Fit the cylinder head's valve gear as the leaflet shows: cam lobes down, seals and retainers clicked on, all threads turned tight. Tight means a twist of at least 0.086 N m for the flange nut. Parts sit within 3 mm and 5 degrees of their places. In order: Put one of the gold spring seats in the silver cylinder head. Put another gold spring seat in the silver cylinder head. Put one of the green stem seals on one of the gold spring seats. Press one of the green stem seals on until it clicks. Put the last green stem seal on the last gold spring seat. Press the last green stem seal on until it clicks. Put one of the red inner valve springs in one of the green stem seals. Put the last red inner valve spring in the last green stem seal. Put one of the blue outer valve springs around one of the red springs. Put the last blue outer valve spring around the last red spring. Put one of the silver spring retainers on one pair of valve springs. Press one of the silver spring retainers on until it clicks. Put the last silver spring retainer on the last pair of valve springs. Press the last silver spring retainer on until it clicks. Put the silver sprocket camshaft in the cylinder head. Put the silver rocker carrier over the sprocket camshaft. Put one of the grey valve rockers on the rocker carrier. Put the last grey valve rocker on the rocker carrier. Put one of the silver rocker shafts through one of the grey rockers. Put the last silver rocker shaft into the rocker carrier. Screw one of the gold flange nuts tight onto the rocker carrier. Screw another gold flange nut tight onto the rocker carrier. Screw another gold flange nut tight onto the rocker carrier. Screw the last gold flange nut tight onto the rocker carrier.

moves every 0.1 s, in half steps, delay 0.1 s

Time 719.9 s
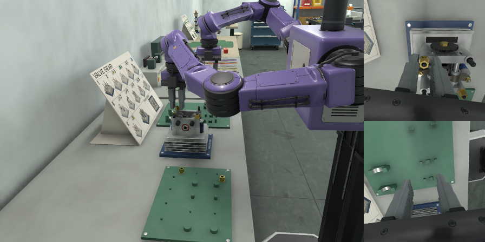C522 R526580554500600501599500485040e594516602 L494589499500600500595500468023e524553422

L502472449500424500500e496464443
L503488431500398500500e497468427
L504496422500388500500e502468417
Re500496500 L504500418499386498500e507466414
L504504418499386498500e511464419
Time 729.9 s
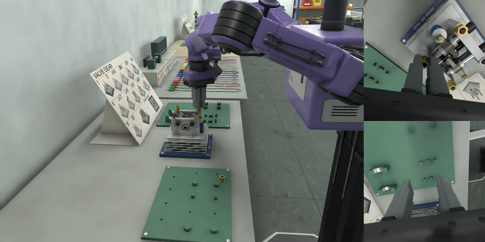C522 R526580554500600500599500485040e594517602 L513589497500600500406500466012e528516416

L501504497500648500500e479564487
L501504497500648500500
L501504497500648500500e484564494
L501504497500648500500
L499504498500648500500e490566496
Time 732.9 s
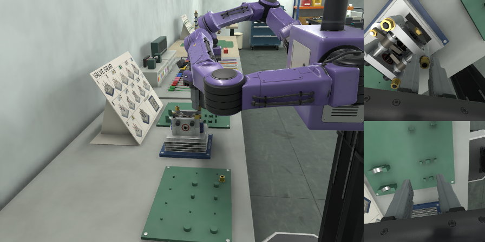C522 R526580554500600501599500485040e594517602 L513589497500600499580500560019e523548415

L499500498500356500500e501448493
L500498500501354502500
L500498500500354500500e506444498
L500498500500354500500
L500500500500354500500e509448501
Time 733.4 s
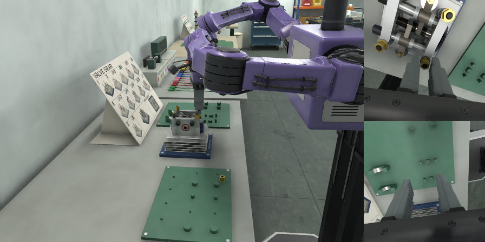C522 R526580554500600501599500485040e594516602 L513589496500600500482500598019e523535413

L500498500500354500500
L502500499500356500500e513448505
L500498500500356500500
L502498499500356500500e517446510
L500498500500354500500
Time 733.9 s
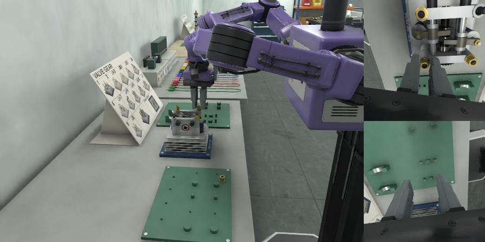C522 R526580554500600501599500485040e594517602 L513590496500600500404500527019e526523414

L500500500500354500500e521446515
L500500500500354500500
L500498500500354500500e527448519
L500498500500354500500
L500498500500354500500e532448525
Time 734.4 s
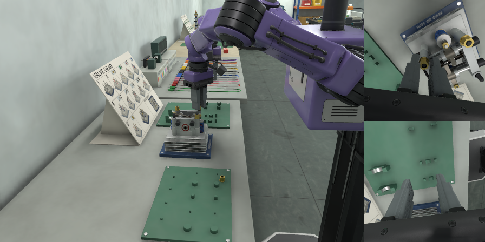C522 R526580554500600501599500485040e594517602 L513589497500600500433500425019e531510418

L500498500500356500500
L500500500500356500500e539450531
L499500498500356500500
L499500498500354500500e546456537
L500498500501362502500
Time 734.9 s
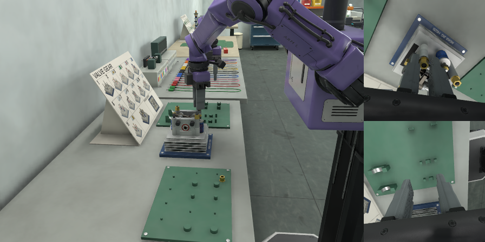C522 R526580554500600501599500485040e594517602 L513589496500600500537500407019e539499425

L500498500501404502500
L500498500500452500500
hold
hold
L499502498500500500500
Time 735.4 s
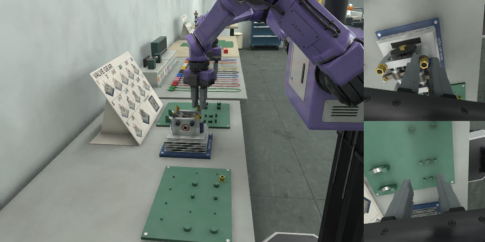C522 R526580554500600501599500485040e594517602 L513589497500600500586500449019e546493431

hold
hold
L500500500500506500488
L500500500500518500500
L502500499500558500500e477518477
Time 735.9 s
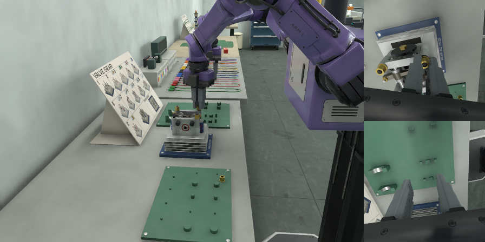C522 R526580554500600501599500485040e594517602 L513589496500600500585500448012e546493431

L502500499500600500500
L502500499500632500495e453542455
L502500499500644500500
L502500499500646500500e452552458
L502500499499646498500
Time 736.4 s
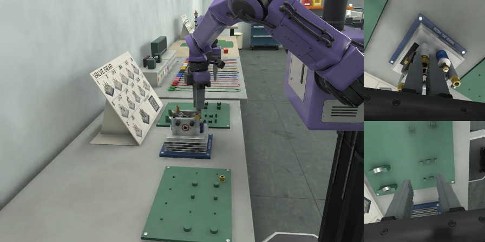C522 R526580554500600500599500485040e594517602 L512589497499600500519500402012e539499425

L502500499499646498500e459558465
L502500499499646498500
L501500497499646498500e467560473
L501500497500646500500
L501500497500646500500e474562479
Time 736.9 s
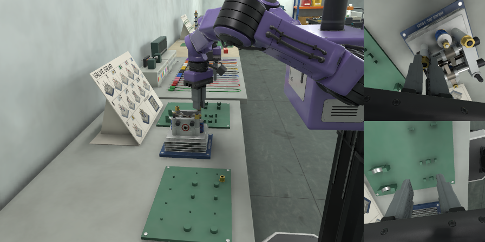C522 R526580554500600500599500485040e594517602 L512589497500600500420500440012e530511418

L501500497500646500500
L501500497499646498500e479562485
L500500496500646500500
L500500496500646500500e483560492
L500500496500644500500
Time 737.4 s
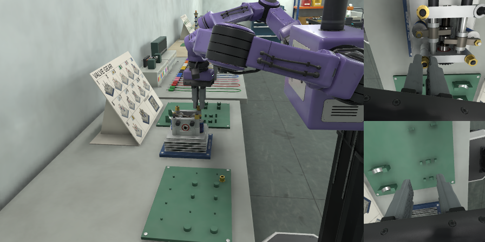C522 R526580554500600500599500485040e594517602 L513589497500600500411500545012e525524414

L498500496500644500500e488560498
L498500496500646500500
L498500496500646500500e493558499
L498500496500646500500e494562502
L499500498500646500500
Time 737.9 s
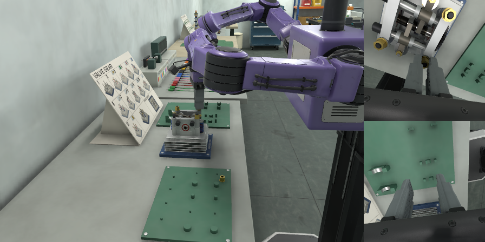C522 R526580554500600500599500485040e594517602 L513589497500600500501500600012e523536413

L499500498500646500500e499556507
L499500498500646500500
L499500498500646500500e503558507
L499500498500646500500
L499500498500644500500e507558512
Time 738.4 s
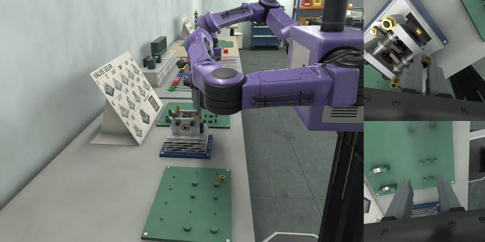C522 R526580554500600501599500485040e594517602 L513590496500600499590500543012e523549414

L500500500502644499500
L500500500502638499500e511558517
L500500500502596499500
L500500500500548500500
hold
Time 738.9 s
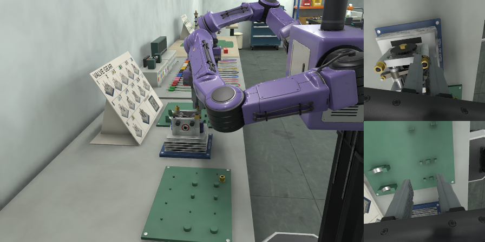C522 R526580554500600501599500485040e594517602 L513590496500600500588500452012e525561417

L500500500500504500500
hold
hold
L500500500500494500510
L502500499500482500507
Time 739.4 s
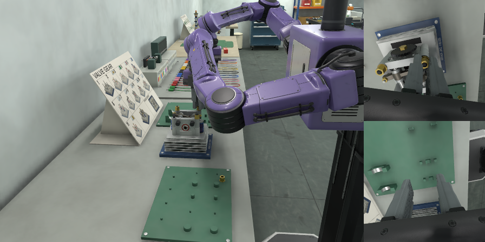C522 R526580554500600501599500485040e594517602 L513590496500600500586500449012e525561418

L502500499500442500500
L502500499500400500500e492464486
L499498498500368500500
L499498498500358500500e492448486
L497498499500354500500
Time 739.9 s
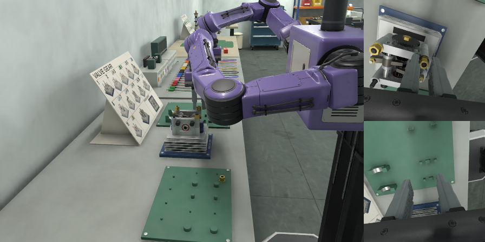C522 R526580554500600501599500485040e594517602 L513590496500600500600500508019e524555416

L500500500500354500500e496450491
L500500500500354500500
L502500499500354500500e500450494
L500498500500354500500
L500498500500356500500e503448497
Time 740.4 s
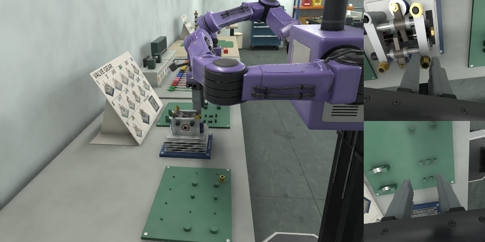C522 R526580554500600501599500485040e594516602 L513590496500600499536500593019e523543414

L500498500500356500500
L500500500500354500500e507446501
L500500500500354500500
L500500500500354500500e510446504
L500498500500356500500
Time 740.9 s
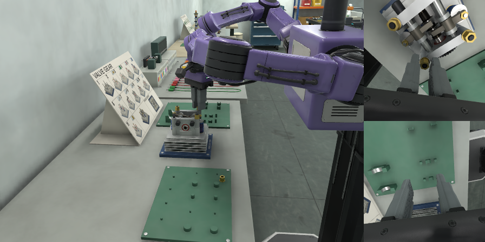C522 R526580554500600501599500485040e594517602 L513590496500600500432500574019e524531413

L500498500500356500500e515446509
L502500499500354500500
L500500500500354500500e520446511
L500498500500354500500
L500498500500354500500e525446518
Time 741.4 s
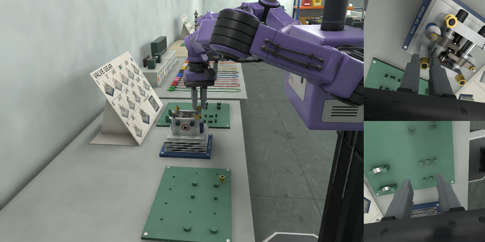C522 R526580554500600501599500485040e594517602 L513590496500600500404500472019e527518415

L499498498500354500500
L500500500500356500500e529448522
L500500500500356500500
L500500500500356500500e536450528
L500498500500354500500
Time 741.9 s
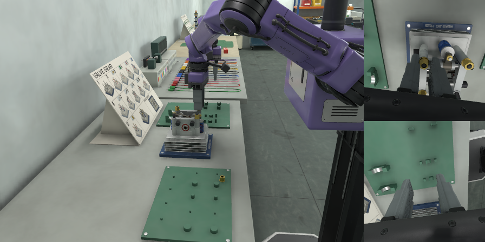C522 R526580554500600501599500485040e594516602 L513590497500600500483500402019e534506421

L500498500500354500500e543454534
L500498500500354500500
L500500500500362500500e544462538
L499500498501404502500
L499500498501452502500
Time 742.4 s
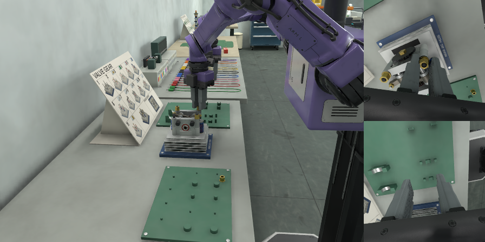C522 R526580554500600501599500485040e594517602 L513590497500600500579500439019e544495429

hold
hold
L500500500
L500500500500502500488
L500500500500506500500
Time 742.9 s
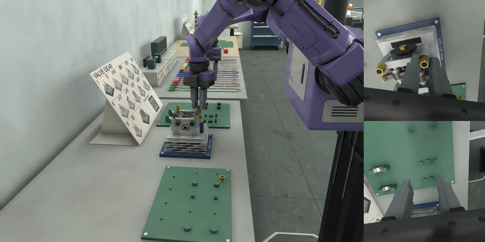C522 R526580554500600501599500485040e594517602 L513590496499600500586501449019e546493431

L500500500500516500500
L502500499500558500500
L502500499500602500500e462530466
L502500499499632498495
L502500499499642498500e451550456
